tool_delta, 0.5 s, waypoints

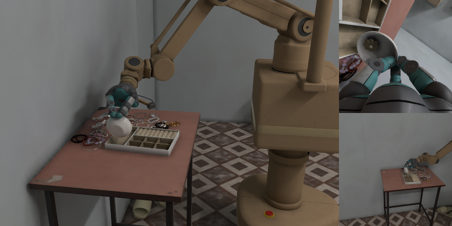R -168 442 1095, -18 44 -88, -10 -90 -42, 0, tips 0 -12 118, 9 5 119, -9 5 119. Camera 1290, 0 37 93, 100 1 0

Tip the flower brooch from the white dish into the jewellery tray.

R500485477465501499499t500513490i492492492m507494494
